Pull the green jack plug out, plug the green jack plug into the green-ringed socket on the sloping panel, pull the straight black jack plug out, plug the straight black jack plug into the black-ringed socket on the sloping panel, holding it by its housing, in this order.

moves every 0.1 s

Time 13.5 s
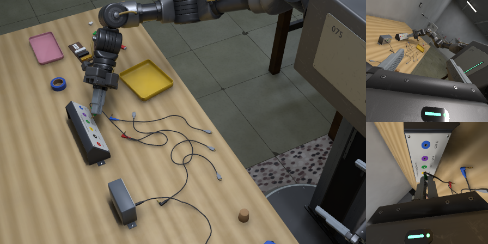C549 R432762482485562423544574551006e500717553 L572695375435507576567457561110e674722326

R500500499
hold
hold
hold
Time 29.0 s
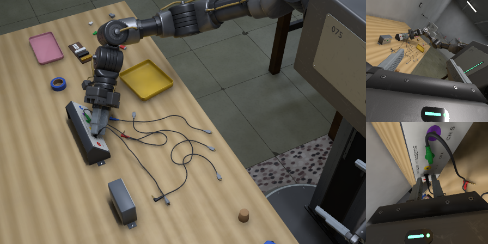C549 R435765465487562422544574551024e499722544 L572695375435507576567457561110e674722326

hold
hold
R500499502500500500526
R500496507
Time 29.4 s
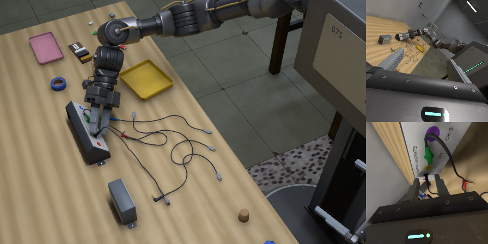C549 R435765466487562422544574551045e499722545 L572695375435507576567457561110e674722326

R501491515
R502487524
R506485529
R512485531e511490531
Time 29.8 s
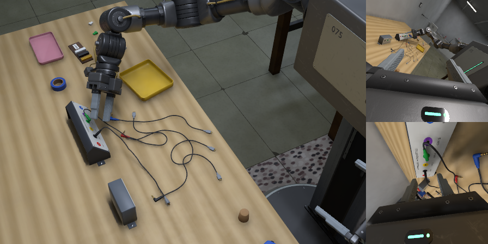C549 R436760475487562422544574551050e501720552 L572695375435507576567457561110e674722326

R516488527
R517492520
R513497511
R506499504
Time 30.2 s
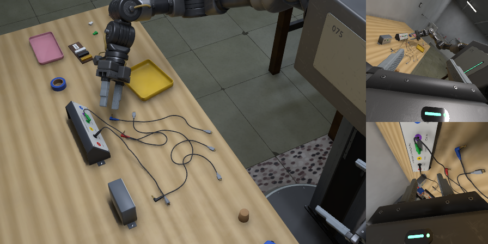C549 R442756484487562422544574551050e506718562 L573695375435507576567457561110e674722326

hold
hold
hold
hold
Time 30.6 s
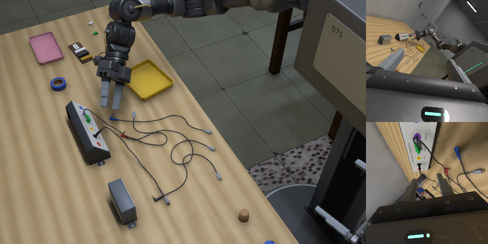C549 R442756483487562422544574551050e506718563 L572695375435507576567457561110e674722326

hold
hold
hold
hold
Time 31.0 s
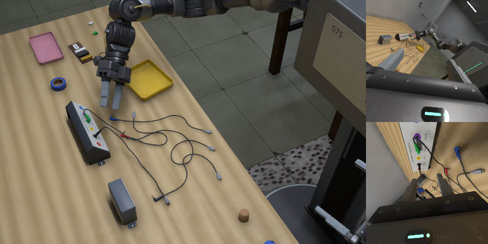C549 R442756483487562422544574551050e506718563 L572695375435507576567457561110e674722326

done
